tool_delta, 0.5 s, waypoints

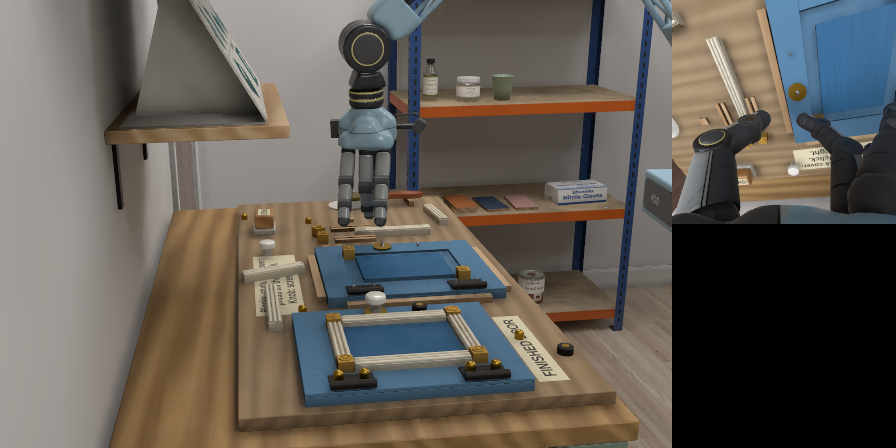R 57 389 1386, 4 100 6, -15 6 -99, 35, tips 0 -31 176, 30 125 157, 0 28 178, -30 125 157. Base. Camera 507, 0 30 95, 100 1 0

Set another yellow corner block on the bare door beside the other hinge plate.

R416438528497490592500t500501500i500501500m500500500r500500500 B500500500
